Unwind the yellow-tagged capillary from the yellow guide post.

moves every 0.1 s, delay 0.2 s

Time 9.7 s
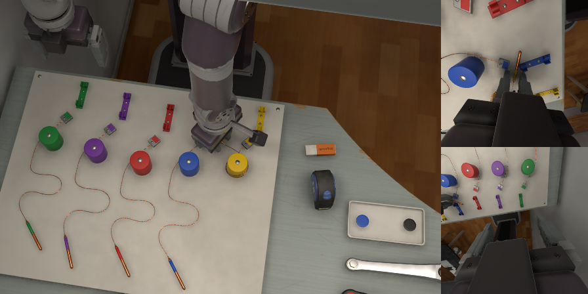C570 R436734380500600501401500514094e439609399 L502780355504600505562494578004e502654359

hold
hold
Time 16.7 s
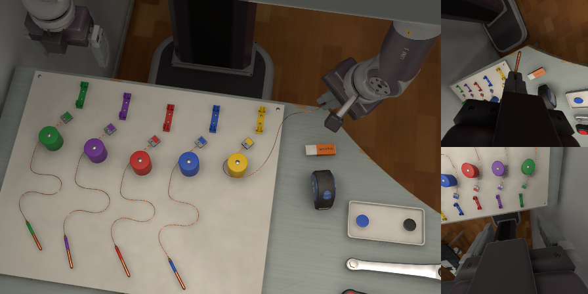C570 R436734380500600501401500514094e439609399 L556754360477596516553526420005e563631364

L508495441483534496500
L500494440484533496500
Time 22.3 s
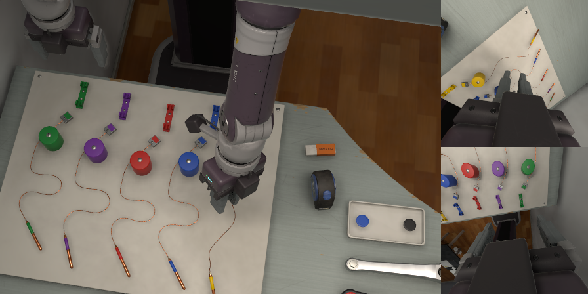C570 R436734380500600501401500514094e439609399 L504746313488595472421473444021e520631363

hold
hold
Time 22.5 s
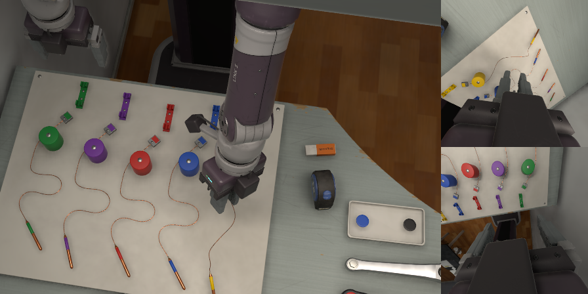C570 R436734380500600500401500514094e439609399 L504746313488595472421473444021e520631363

hold
hold
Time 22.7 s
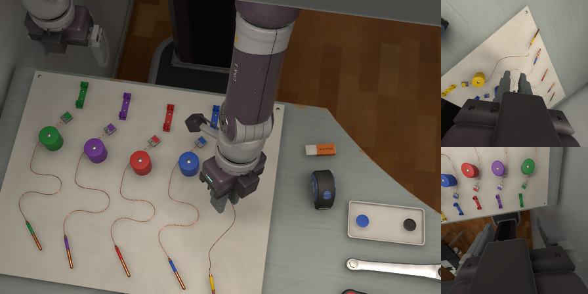C570 R436734380500600500401500514094e439609399 L504746314488595472421473444021e520631363

hold
hold
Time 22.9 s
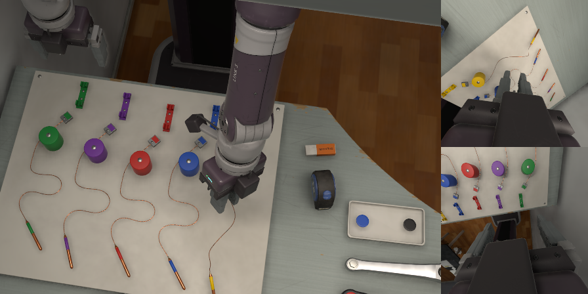C570 R436734380500600501401500514094e439609399 L504746313488595472421474444021e520631363

hold
hold
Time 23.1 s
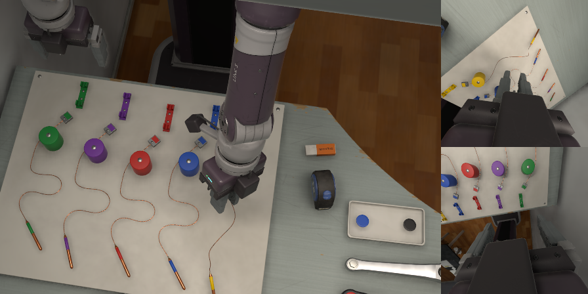C570 R436734380500600501401500514094e439609399 L504746313488595472421473444021e520631363

hold
hold
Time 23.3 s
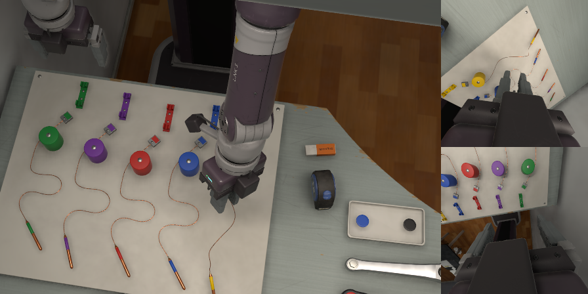C570 R436734380500600500401500514094e439609399 L504746313488595472421473444021e520631363

done
